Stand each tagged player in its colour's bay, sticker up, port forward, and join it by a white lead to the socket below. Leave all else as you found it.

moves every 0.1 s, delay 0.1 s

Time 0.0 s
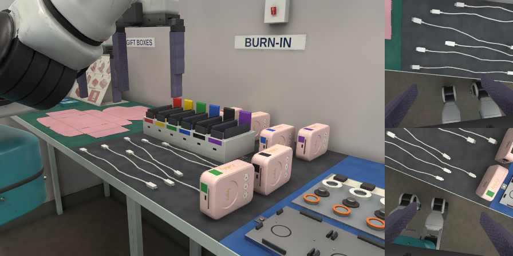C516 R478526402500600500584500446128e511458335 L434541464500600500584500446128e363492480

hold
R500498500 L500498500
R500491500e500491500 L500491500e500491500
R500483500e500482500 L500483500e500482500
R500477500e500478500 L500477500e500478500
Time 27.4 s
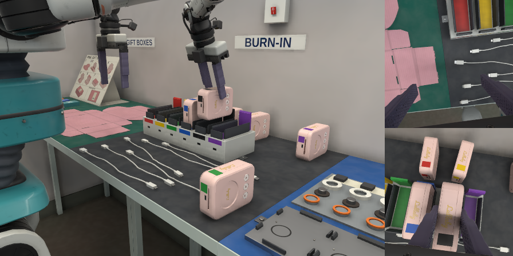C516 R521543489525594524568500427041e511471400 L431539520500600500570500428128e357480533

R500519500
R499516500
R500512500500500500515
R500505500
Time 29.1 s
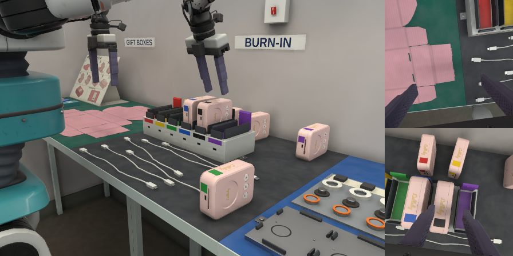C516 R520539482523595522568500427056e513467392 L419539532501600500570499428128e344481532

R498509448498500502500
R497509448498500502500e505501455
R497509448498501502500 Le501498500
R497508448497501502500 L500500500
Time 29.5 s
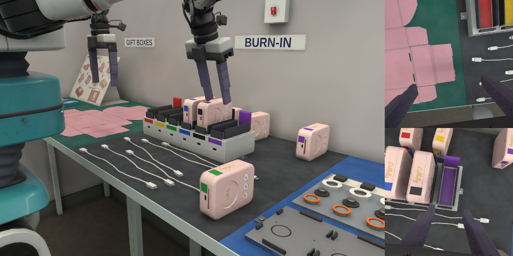C516 R519542459521596520568500426056e517468372 L419539532500600500570500428128e344482532

R498508449497501502500
R498509449498501502500
R498509449498500502500
R497508448497500502500 L500500500
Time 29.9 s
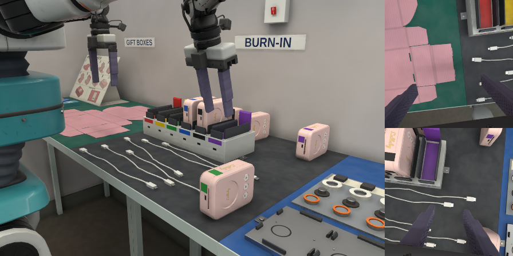C516 R518545439519597518567500425056e515471351 L419539532500600500570500428128e344481532

R497508448497501502500
R498508449498501502500
R498508449498501502500
R497509449498501502500
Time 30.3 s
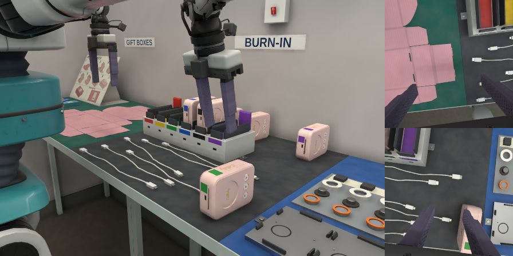C516 R516549414516598515566500425056e507479329 L419539532500600500570500428128e344481532

R498511452498500502500
R498518465497500502500
R499523481
R500516493
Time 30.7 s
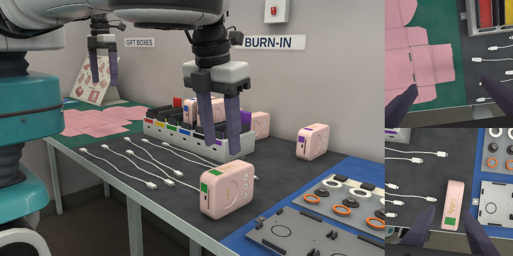C516 R515555394513598513566501425056e494487312 L419539532500600500570500428128e344481532

R500505498
hold
hold
R500508500500501500500
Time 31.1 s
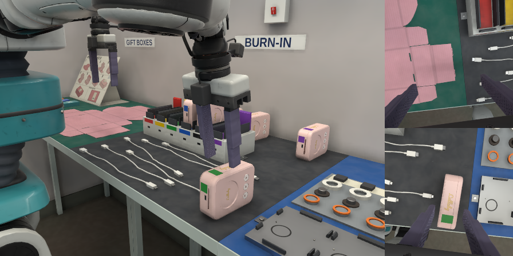C516 R515559392513598511566500425056e492488311 L419539532500600500570500428128e344481532

R500515499500502501500e500503501
R500519499e502502502
R501519500e502500502
R500519499e502500503
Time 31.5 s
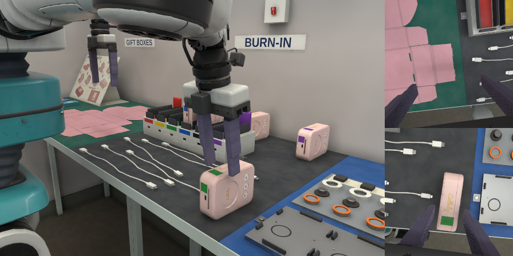C516 R515564392513599511564500423056e493488311 L419539532500600500570500428128e344481532

R500518500
R500511500
hold
hold
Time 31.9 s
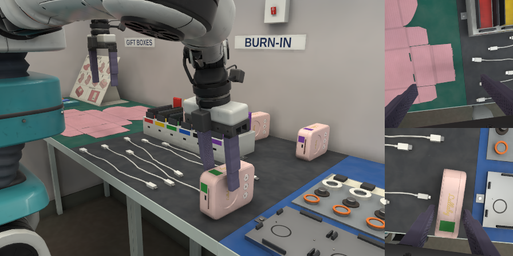C516 R515571392513599511564500424056e494488312 L419539532500600500570500428128e344481532

R500500500500500500478
R500500500
hold
hold
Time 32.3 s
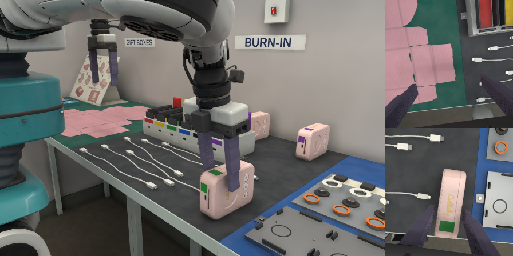C516 R515571392513599511564500423048e494488312 L419539532500600500570500428128e344481532

hold
hold
hold
R500500500500500500490
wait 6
R500484500
R500468500
R500456501
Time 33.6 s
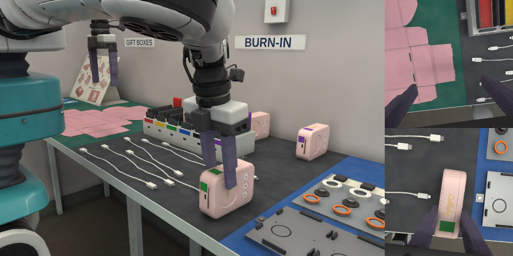C516 R515571392512599511564500423041e494488312 L419539532500600500570500428128e344481532

R500450501
R499448506
R497450513
R495459526499499500500
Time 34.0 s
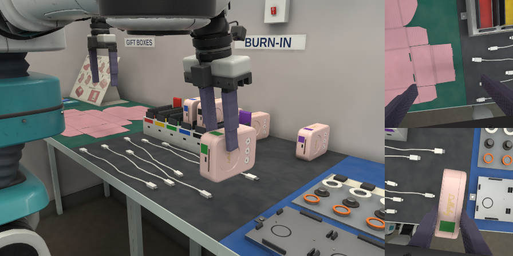C516 R515548393513599511564501423041e493487312 L419539532500600500570500428128e344481532

R493469538
R492480546e530469544
R491488550e526469547
R491491551501499499500e521472549
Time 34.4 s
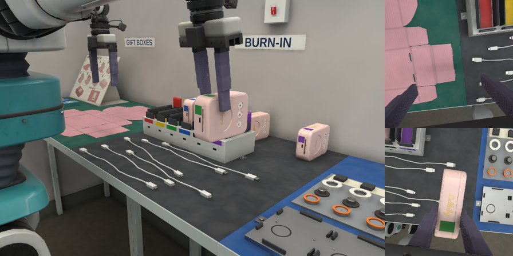C516 R512534408512599510565500424041e506477327 L419539532500600500570500428128e344481532

R489493552e517476551
R490492552e512478553
R490492551e508481552
R490492551e504485551
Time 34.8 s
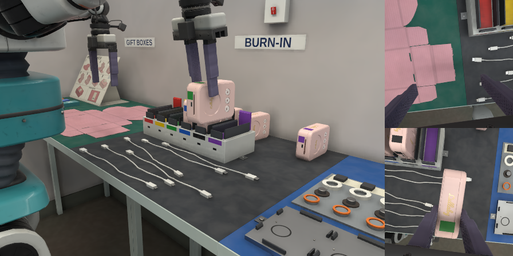C516 R508530430513599510566499424041e514465350 L419539532500600500570500428128e344481532

R490492551501499500500e500487551
R490492552e496488551
R490491552
R490491551
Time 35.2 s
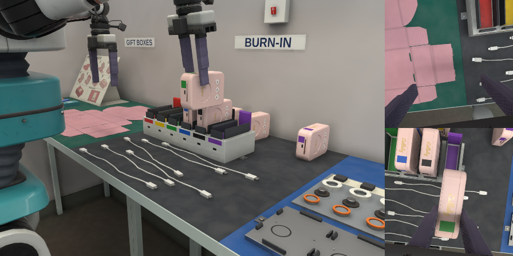C516 R503527453512599510566499425041e514459374 L419539532500600500570500428128e344481532

R491492551
R491492551501499500500
R491492551
R491492551
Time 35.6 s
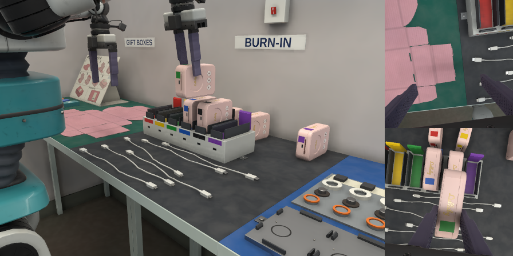C516 R499523476512599510566500425041e508457396 L419539532500600500570500428128e344481532

R491495551
R491504550501499499500
R492514546
R495529536
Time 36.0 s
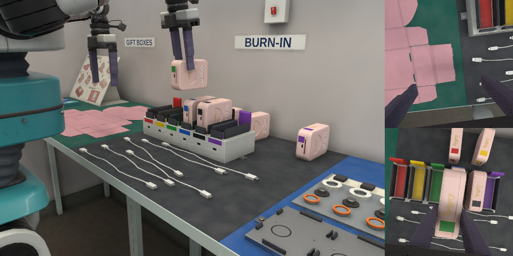C516 R495522495511599510567500426041e497460417 L419539532500600500570500428128e344481532

R497540525
R500542513501499499500
R501536505
R502521500
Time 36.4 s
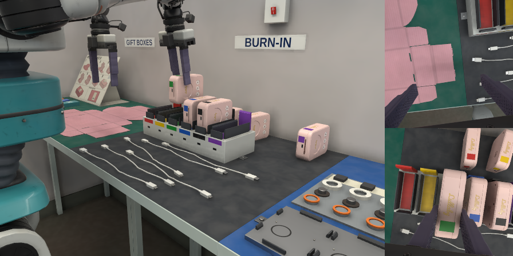C516 R492538510512599511568500426041e489470428 L419539532500600500570500428128e344481532

R501507499
hold
hold
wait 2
R501499500
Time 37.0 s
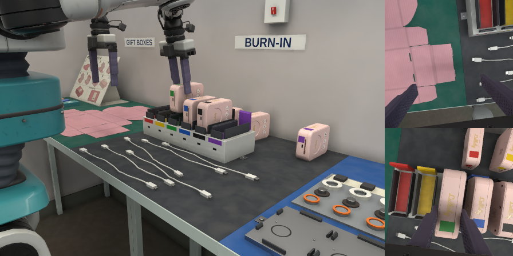C516 R493543510512599511568500427041e490472428 L419539532500600500570500428128e344481532

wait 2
R500499500
hold
R500500500
R499507500501500500500
R499514500
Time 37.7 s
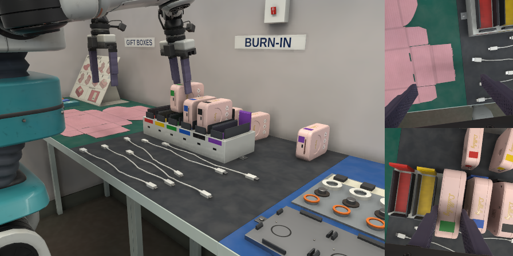C516 R493543510512599511568500426041e490472428 L419539532500600500570500428128e344481532

R499519500e501506500
R499520500500500501500e499506503
R499516500e500507502
R500511500500500500515
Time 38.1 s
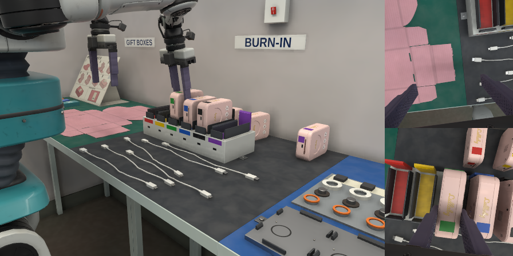C516 R493551510512599512568500427041e490475428 L419539532500600500570500428128e344481532

hold
R500501500
hold
hold
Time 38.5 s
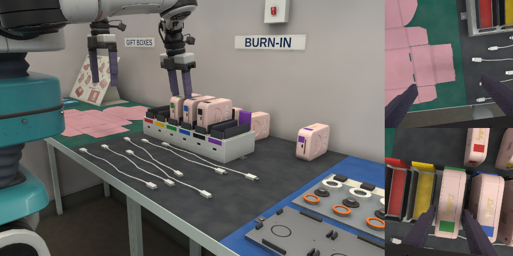C516 R493554510512599512568500427056e490477428 L419539532500600500570500428128e344481532

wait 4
R500501500
hold
hold
hold
R499484500 L502500498501495500460
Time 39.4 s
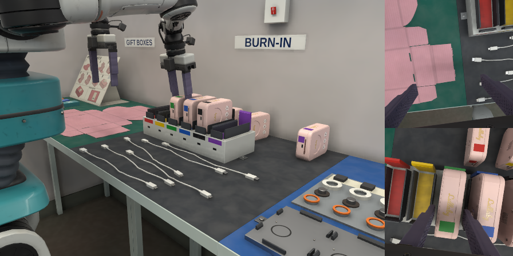C516 R493554510512599511568500427056e490477428 L419539532500600500570500428128e344481532

R501468500 L505500496503489499460
R508461496501502499500 L506499495504485499460
R516464490501503498500 L507499495504483499500e506496501
R530478483501503498500 L508499494505482499460e507495501
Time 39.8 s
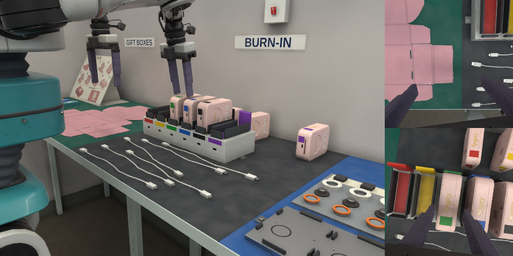C516 R494543509513598512567500426056e491471427 L420539531501600504579502439124e346481532

R541493477502504498500 L507499493505482499460e508497501
R547500474501504498500 L507499494504483499460e508498501
R547499474501504498500 L507499494504483498460e509497501
R546500474501504498500 L506500495504482499460e511498501
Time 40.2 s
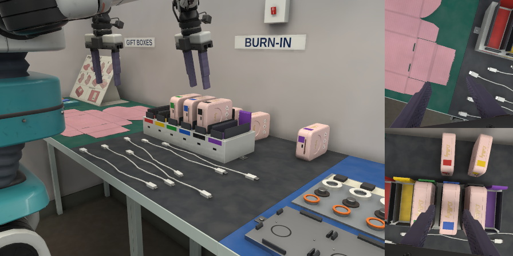C516 R510537500517598513563500422056e500467416 L424538528500599511593504463060e349479532

R546500474502504498500 L507500494504482499477e513498501
R546500473502504498500 L507499494505482499500e515496500
R546500473501504497500 L507498494505482499500
R546500474501504497500 L506499494504482499500
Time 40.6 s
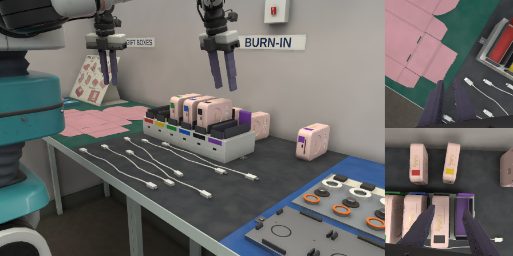C516 R528537490520597515559500419056e508467404 L426538526499599516599504486019e355478533

R546499475501504497500 L506499495504482498500
R546500474501504498500 L506499494505483498500
R546500473501504498500 L506499493505483499500
R546499473502503497500 L507499494504482499500e518494498
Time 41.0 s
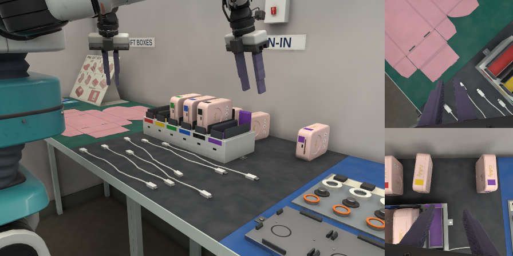C516 R550537477525596515553500415056e512469395 L429537523495597524599501516019e362477532

R545499475502503497500 L506499494504482499500e516488497
R541499477501504498500 L505499494504484499500e515486496
R534500481501503498500 L504500495503487499500e513489496
R519500490 L503500498502493499500e506493498
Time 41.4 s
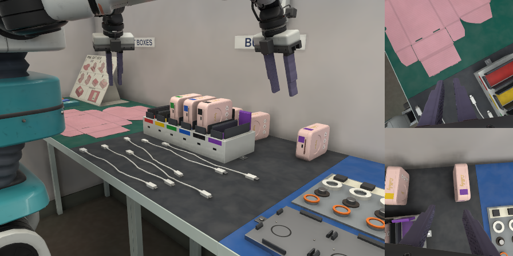C516 R570537465528595516549500413056e515471389 L432537520490595528591498541019e370473531

R506500497500501499500
hold
hold
hold
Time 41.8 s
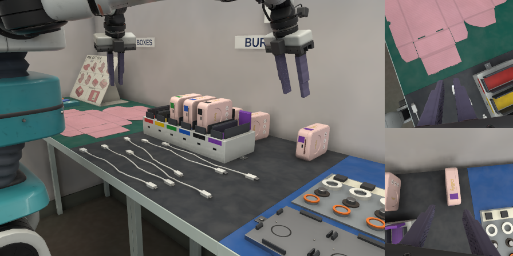C516 R575537463530594516547500412056e515472388 L432537520489595529588496547019e372471530

hold
B501500505
B505500518
R499500501 L499500500 B509500536
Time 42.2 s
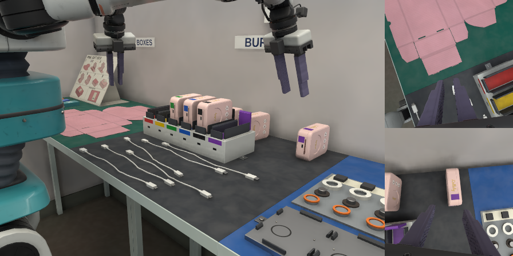C516 R574537465530594516548500412056e515472389 L431537520488595529588496548019e371471530

R499500503 B513501551
L499501502 B515501558
R499500501 L499500501 B515501557
R500501500 B512500549
